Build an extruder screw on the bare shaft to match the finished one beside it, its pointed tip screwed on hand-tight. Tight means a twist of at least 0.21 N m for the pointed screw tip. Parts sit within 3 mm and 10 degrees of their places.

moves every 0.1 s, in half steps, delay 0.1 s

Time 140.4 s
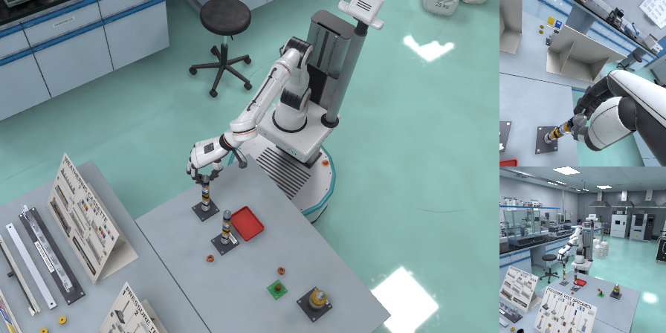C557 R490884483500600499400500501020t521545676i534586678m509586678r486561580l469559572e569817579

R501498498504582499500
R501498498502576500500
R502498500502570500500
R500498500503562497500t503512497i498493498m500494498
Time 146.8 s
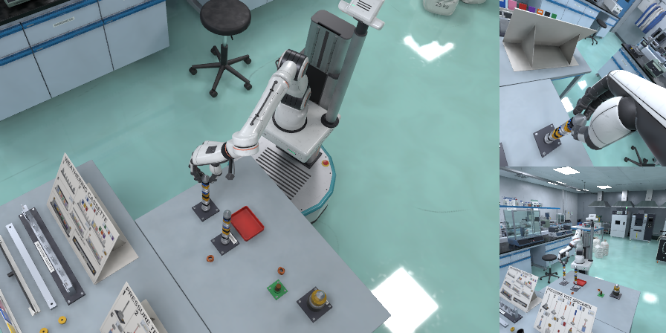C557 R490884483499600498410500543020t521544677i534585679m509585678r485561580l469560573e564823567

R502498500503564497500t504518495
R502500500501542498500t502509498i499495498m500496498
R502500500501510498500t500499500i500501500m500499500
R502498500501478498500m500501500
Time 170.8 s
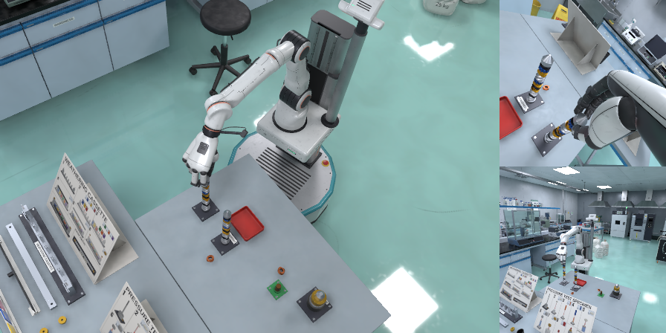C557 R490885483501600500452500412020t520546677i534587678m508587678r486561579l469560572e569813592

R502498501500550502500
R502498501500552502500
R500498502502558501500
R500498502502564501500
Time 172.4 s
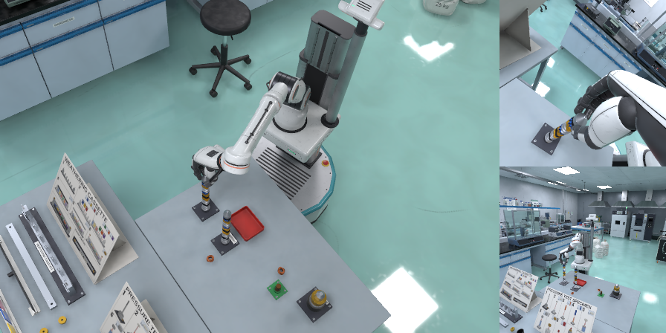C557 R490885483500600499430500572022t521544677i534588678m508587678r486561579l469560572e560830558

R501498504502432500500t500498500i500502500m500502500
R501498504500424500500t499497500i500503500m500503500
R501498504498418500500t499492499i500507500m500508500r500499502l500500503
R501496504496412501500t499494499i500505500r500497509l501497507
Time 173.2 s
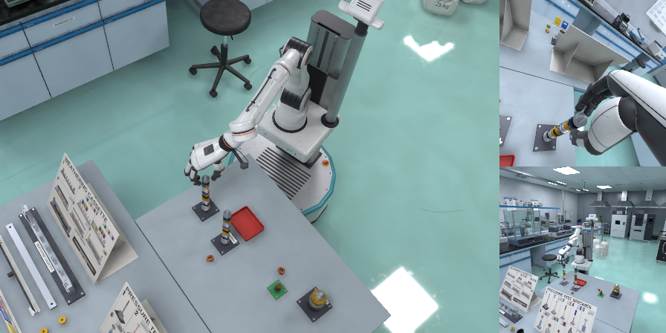C557 R490886483500600502404501471039t521536676i534596678m508597678r486558587l469557579e571814586

R499496504494436501500r500500503l501500502
R499496504496442501500r500501502l501500502
R499496504496448499500r500501502
R499496502496450499500r500501502l500500501
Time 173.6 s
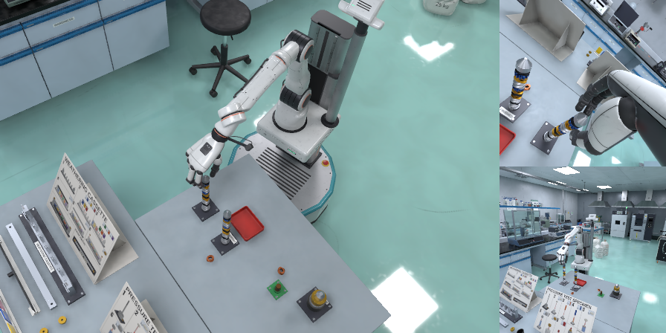C557 R490885483500600502430501429040t521536676i534597678m509597678r486556592l470556584e571813593

R497498503498450499500
R499498502498450499500
R500498502498448499500
R499496502498444499500
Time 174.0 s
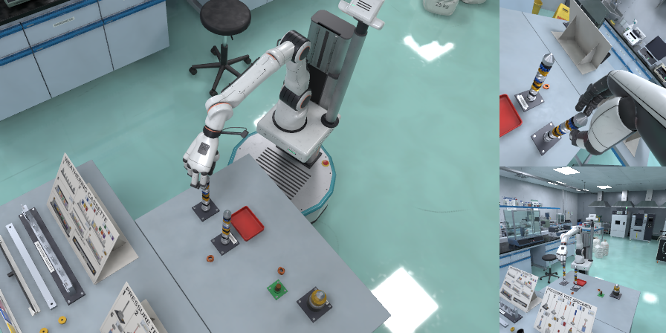C557 R490885484499600501466501406040t521536676i534597678m509597678r486557594l470556585e566814591

R498498500500440498500
R498498500500434498500
R500498500500430498500
R499498502500426498500
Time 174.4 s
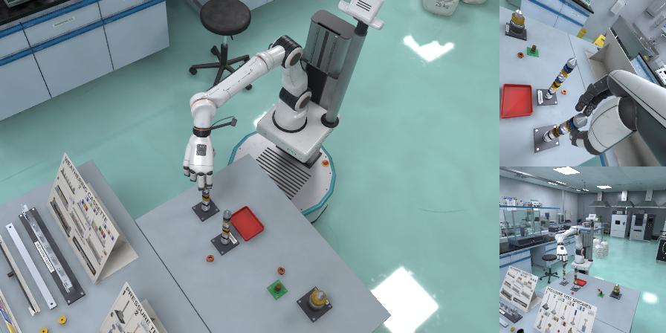C557 R490885483499600501506501400040t521536676i534597678m509597678r486557594l470556585e559817586

R499500502501424496500t500502500i500497500m500496500
R498500500501424496500t500504500i500495500m500495500
R500500500501432496500m500495500
R502498501501458498500t500503500i500495500m500495500
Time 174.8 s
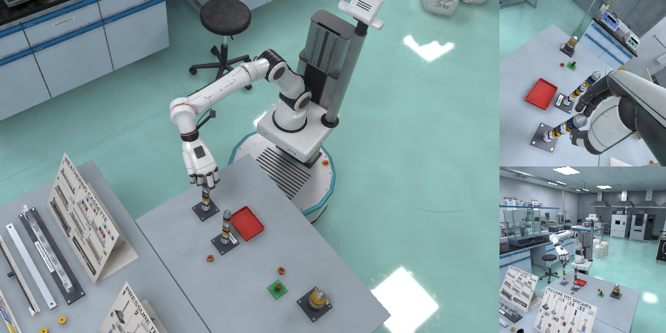C557 R489885483499600499564500423033t521538676i534593678m509593678r486557594l470556585e541830572

Rt500503500i500495500m500495500
R502498501501498498500i500495500m500495500
Rt500503501i500495500m500498500
Rt500503501i500495500m500500499
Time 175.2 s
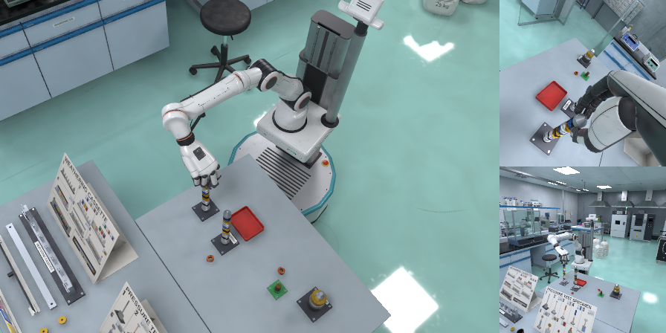C557 R489885483499600500572500431025t521542676i534587678m509588678r486557594l470556585e539832570

Rt500499500i500499500m500499500
R499500502500502500500t500506498i499497499m499495499r500500499l500500499
R499500502500516500500t501514496i498493497m499491497r500500496l501500496
R501498504500536500500t502518495i498490497m499490496l501501496
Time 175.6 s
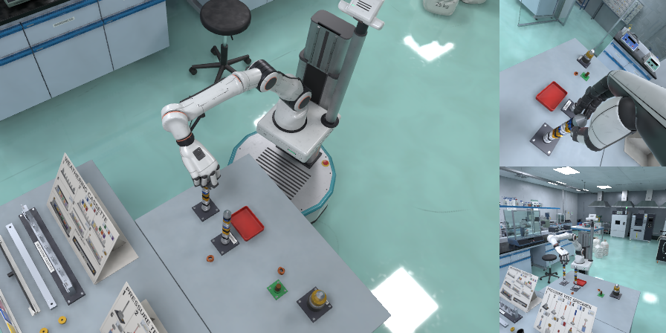C557 R489885483500600500571500430022t522543676i534586678m509586678r486557593l469556584e540831571

R501498504500556500500t502519494i498489496m500490496r500500496l501501496
R501498504498570500500t503521493i498489496m500489495r500500496l501501496
R501498504499574502500t503522493i498488496r500500496
R501496504499572502500r500501496l500501497
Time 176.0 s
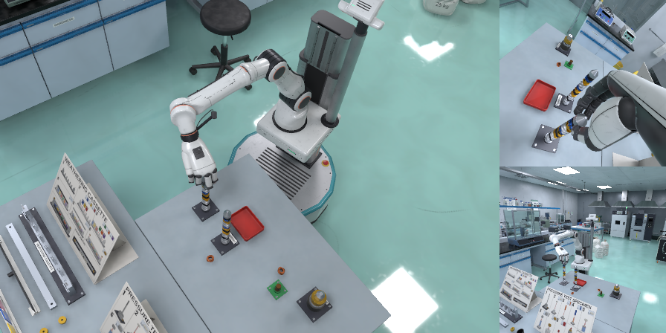C557 R489885483501600501534501406020t521545676i534585678m509586678r486557587l470557579e552821581

R503496503497570503500r500501496l500501497
R503498503497566505500r500501496l500501497
R503496503499560504500
R503496503499556502500r499501497l500501497
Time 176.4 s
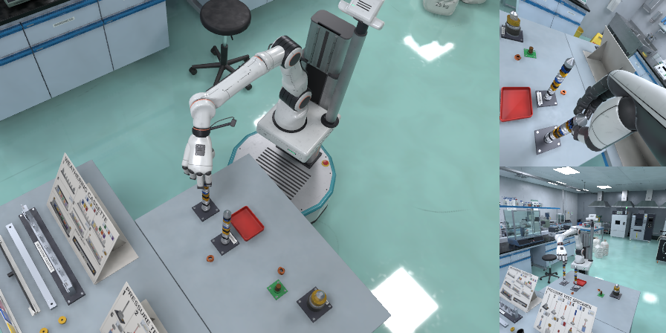C557 R490885483501600500484501401019t521545676i534585678m509586678r486558582l470558575e564815590

R503498503499552502500
R503498503500550502500r499502498
R503498503500550502500
R503498503500550502500
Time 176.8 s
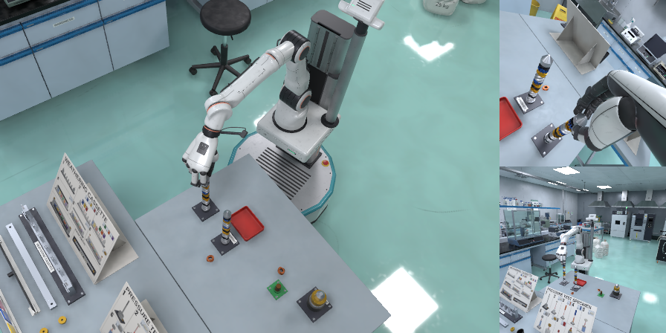C557 R490885483501600500447500415019t521545676i534585678m509586678r486559580l469559572e570813593

R503498503502550501500m499488495r500502499
R503498503502552501500
R503498503502558501500
R503498503502564501500
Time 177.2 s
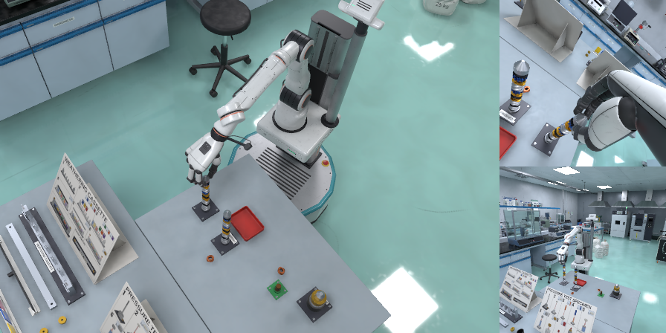C557 R490885483501600499419500442019t521545676i534586678m508586678r486561579l469559572e572813592

R503498503502576501500
R503498503502586501500
R502498501502588500500
R502498501504586499500
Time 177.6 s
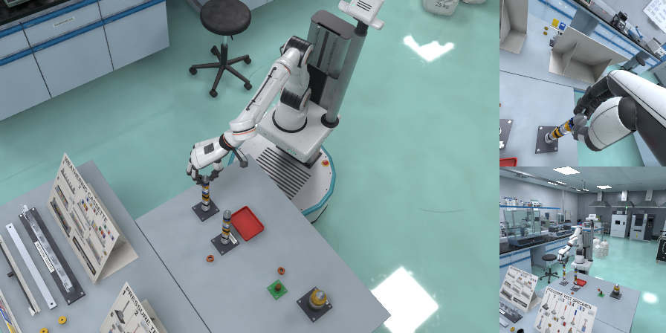C557 R490885483500600499401500489019t521545676i534586678m508586678r486561579l469559572e571815585

R500498502504582499500
R500498502504580499500
R501498504503572497500
R501498504501566498500t505520494m500490496
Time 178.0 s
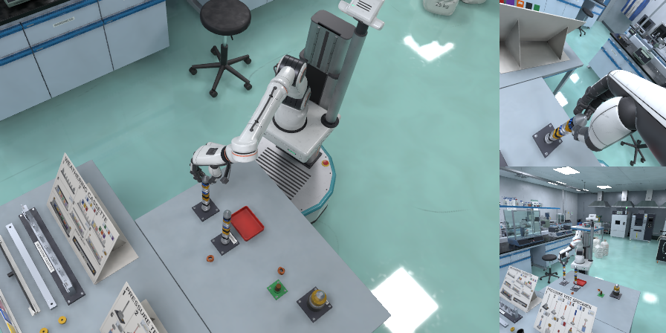C557 R490885483499600499413500549019t520545676i534585678m508586678r486561579l469559572e564823567

R502498501501542498500t502509498i499495498m500495498
R502498501501510498500t500499500i500501500m499500500
R503498503501474498500m500501500
R503498503502448500500t501498500i500502500m500501500
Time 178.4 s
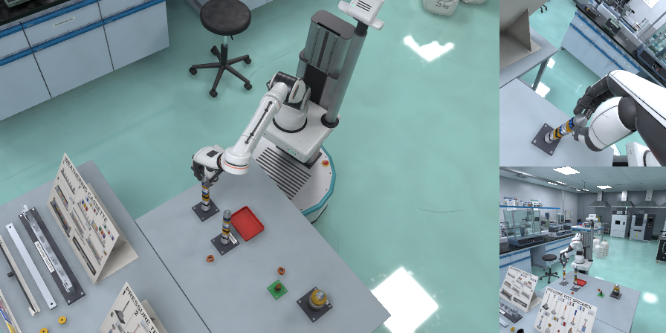C557 R489885483499600499432500573021t519544676i534586678m508587678r486561579l469559572e559831557

R503498503500432500500t500498500i500502500m500502500
R503498503498422500500t500497500i500503500m500504500
R501496504498416500500t500493500i499510500m500508500r500498506l501498505
R503496503498412500500t501495500i499509500r500498505l500498505
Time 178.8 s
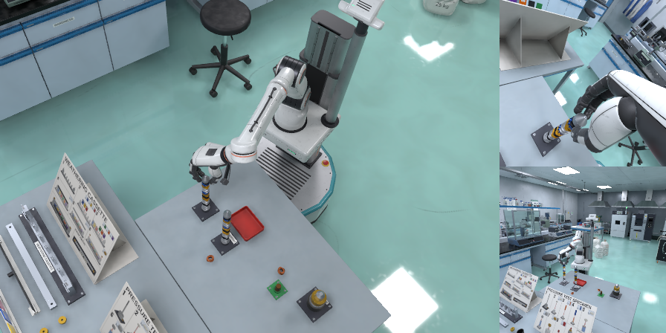C557 R490886483501600501403500526029t520540676i534590678m508590678r486561579l469559572e567819575

R503496503496414501500i499505500r500498510l501498508
R503496503494414501500
R501496504494420501500m501501500r500500505l500500504
R499496504496428501500r500500503l500500502
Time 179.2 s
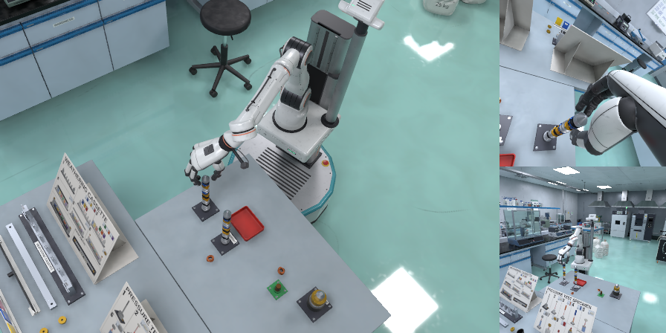C557 R490886483500600502408501462039t521536676i533597678m508596678r486558590l470556581e572813590

R499496504496438499500r500500503l500500502
R499496504496444499500
R499496502496450499500r500499502l501499502
R500496502496450499500
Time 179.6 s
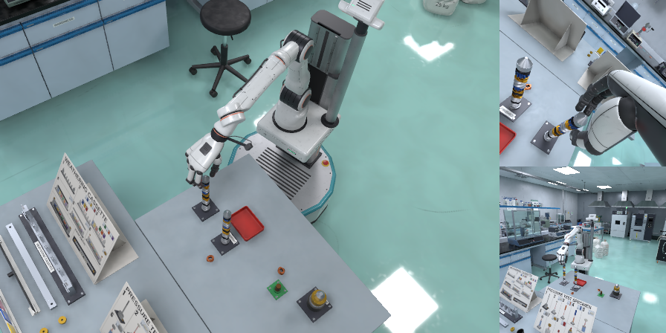C557 R490886484500600502434501425040t521536676i533597678m509597678r486558593l469556583e571813593

R499498502498450499500
R499498502498450500500
R500498502498446499500
R500496502498442499500
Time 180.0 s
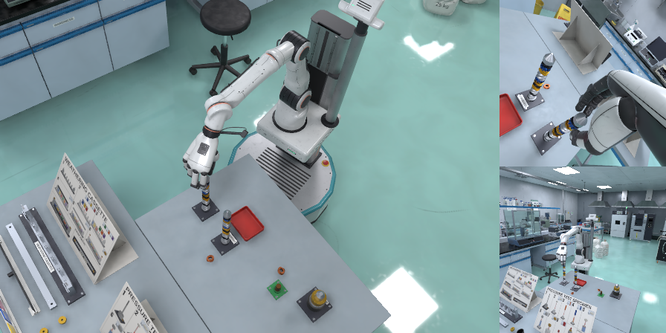C557 R490886484499600501467501405040t521536676i533597678m509597678r486557594l470555585e566814591

R498498500498440499500
R500498500500436498500
R500498502500432498500
R499498502499428496500
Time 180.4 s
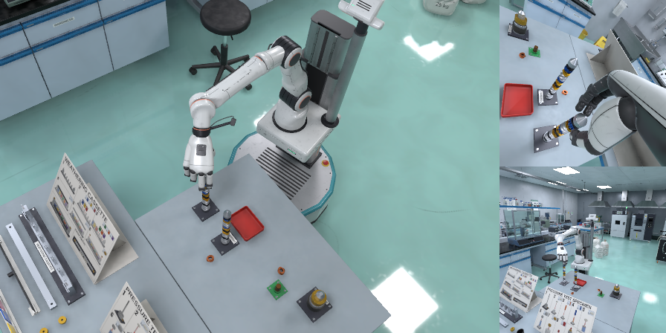C557 R490885483498600501514501401040t521536676i533597678m509597678r486557594l470555585e556819584

R498500500501424496500t500503501i500495500m500495500
R500500500501424498500t500504501m500494500
R502500501501436498500t500504500i500495500m500494500
R502498501501464496500t500506500i500495500m500494500
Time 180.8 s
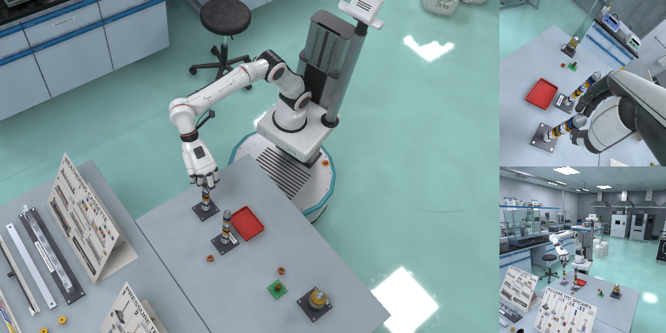C557 R489885483498600500560501420034t521538677i533593678m509593678r486557594l470555585e544827575

Rt500505500i500495500m500494500
Rt500505500i500495500m500494500
Rt500501500i500495500m500499500
Rt500503499i500499499m499497498
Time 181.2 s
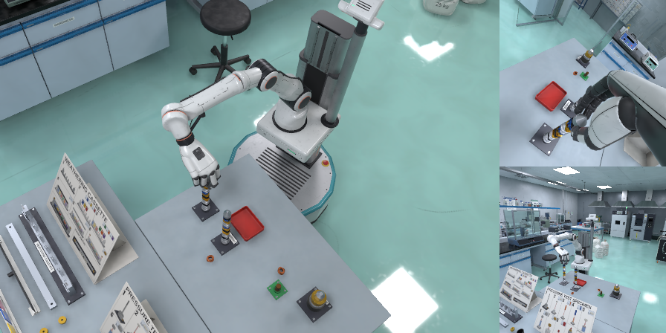C557 R489885483500600499572500430023t521543677i533588678m509587679r486557594l470555585e539832571

Rt501513497i499495498m499493497r500500497l500500498
R500500502500506500500t502520494i499492497m499490496r500500496l501500496
R500500502500522500500r500500496
R501498504500540500500m500490496r500500496l501501496
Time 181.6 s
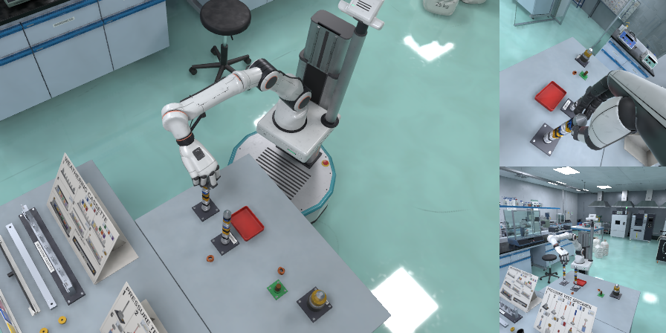C557 R489885483501600500566500425020t520545676i534586678m509587678r486557590l470555581e541830572

R501498504500560502500t503520494i498491497m500489495r500500496l501501496
R500498502499576502500t505522494i498490497m499487495r500500496
R503498503499580502500t505524492i498489496m499485494r500501496l500501497
R501498504499578502500t506525492r500501496l500501497
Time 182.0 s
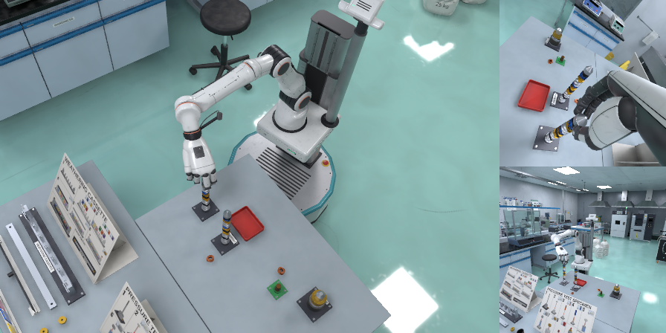C557 R490885483501600501521501402020t519545676i534585678m509587678r486557585l470557577e554820583

R501498504497574503500r499501496l500501497
R501498504497568505500r499501497l500501497
R501498504499562504500
R503498503500560502500t507525492r500502498l500501498
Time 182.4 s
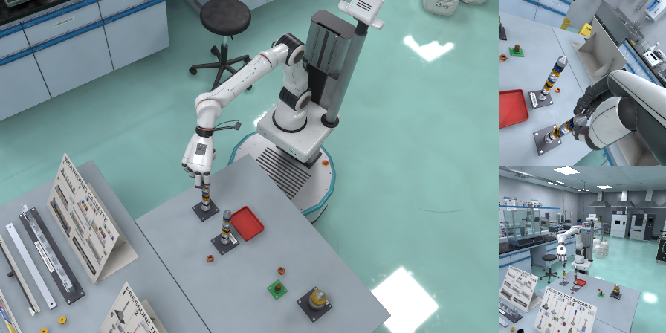C557 R490885483501600500475500403019t519546676i534585677m509587678r486558581l470558573e564815589

R501498504500556502500
R501498504500554502500
R503500503501554504500t508524492r499502499l500501500
R503500503501554504500
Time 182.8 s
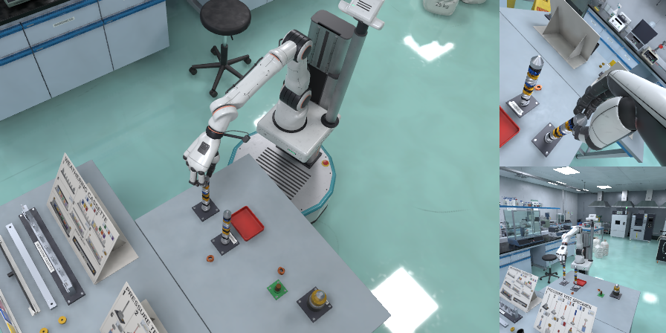C557 R490885483501600500434500425019t519546676i535585677m509587678r486560580l469559572e571813593

R503498503502558501500
R502498501502562500500
R500500502502572500500
R500498502502582501500
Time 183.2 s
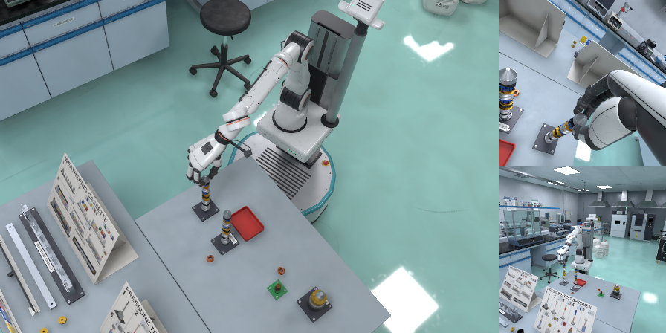C557 R490885483501600499410500456019t519546676i535585677m509587678r485561580l469560572e572813591

R500498502502588501500
R500498502502586501500t509524492i496488496
R500498502504586499500
R500498502504584499500
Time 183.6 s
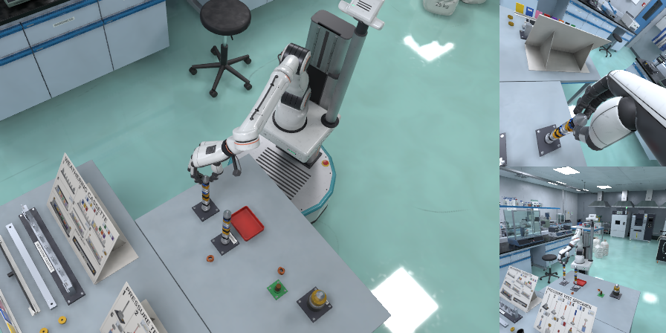C557 R490885483499600498402500518019t517546676i535586678m509587678r485561580l469560572e569817579

R500498502503578497500t513525492
R500498502503572497500
R500500502503562497500t510518495i498492497m499490496
R500500500501530498500t504505499i499497499m500499499
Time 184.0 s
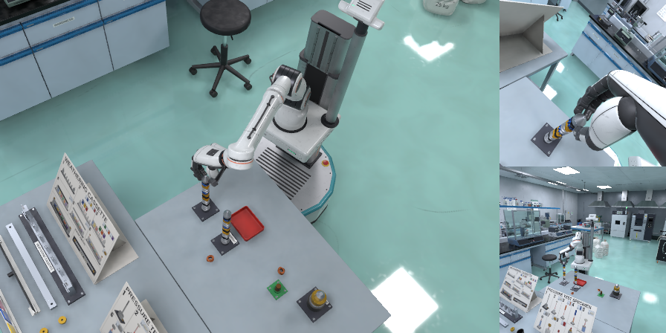C557 R490885483499600499426500568018t515546676i534586678m509585678r485561580l469560572e562827561

R500500500501496498500t502499500i500500499m500502501
R500500502502466500500t503498500i500501500m500502500
R502500501500444500500t503498500i500502500m500503500
R503498503500432500500t502498500i500502500m500503500
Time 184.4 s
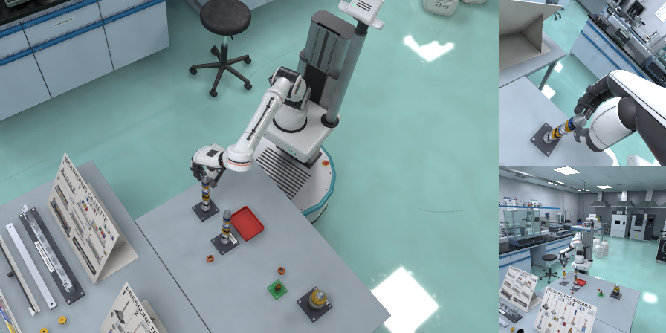C557 R490886483500600501416500555024t516543676i534588678m509588678r485561580l469560572e563826563

R501496504498426500500t502494500i500506500m500508500r500499502l500499502
R501496504498420500500t503493501i500509500m500509500r501496505l500499504
R503494503496416501500t503495501i500507501m500506500r500497509l501497507
R503496503496416501500t503498501i500503501r500499506l502496506
